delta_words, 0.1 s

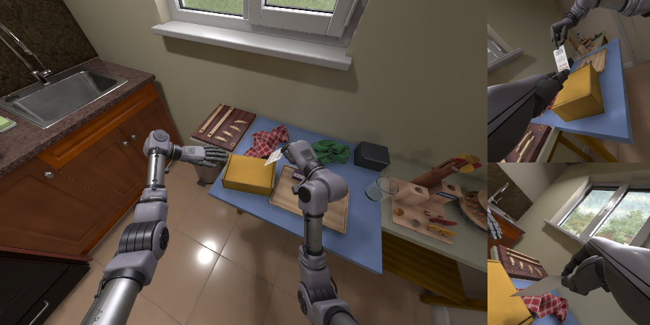R 158 488 406, -22 71 67, -30 -70 65, 0, tips 15 40 124, 21 50 125, 5 45 62, -12 43 56, -28 40 50. L -163 603 408, 32 95 5, -93 32 -17, 29, tips 56 -104 74, 30 -143 97, 5 -153 102, -20 -144 98, -44 -122 85. Base. Head -6 54. Camera 718, 0 81 59, 100 0 0

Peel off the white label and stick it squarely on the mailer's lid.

R away 1 tipaway 0t501503499i499497499m500500501r500500501l500500501 L right 0 close 1t500500500i500501500m500500500r500500500l500500500
